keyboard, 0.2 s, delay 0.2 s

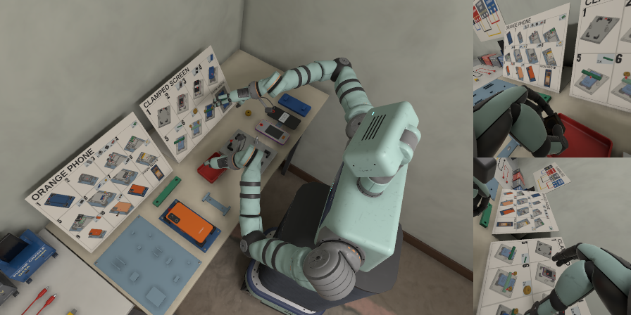R 22 877 767, -44 87 23, -88 -37 -29, 81, tips 13 -9 103, 18 88 104, 3 88 105. L -19 1017 599, -18 85 50, 94 0 35, 11, tips 15 -23 90, 15 -55 92, 5 -37 55. Base. Camera 1105, 6 85 52, 100 -7 0

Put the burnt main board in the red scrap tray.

L> a3 f33 w9 x11 thumb 1 -2 -1 index 0 1 -1
